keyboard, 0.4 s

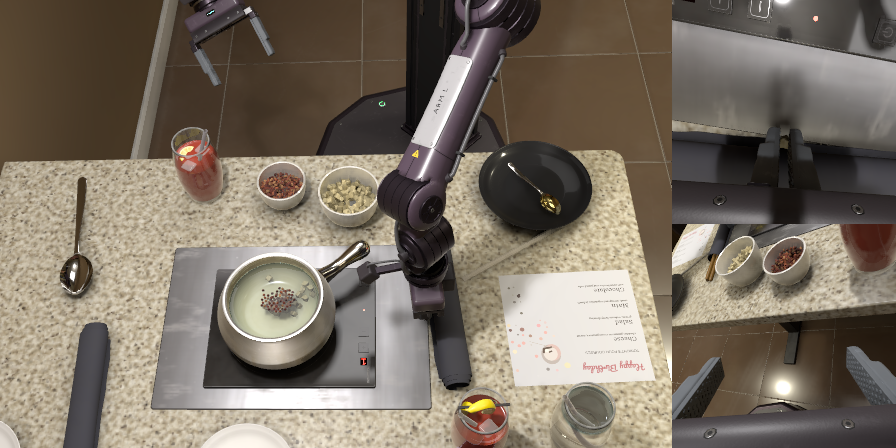R -247 1099 1115, 43 61 -67, -89 40 -21, 110. L 69 1191 635, 2 100 0, -6 0 100, 7. Camera 1975, -5 83 56, 100 6 0

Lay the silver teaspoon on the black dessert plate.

L> a2 r32
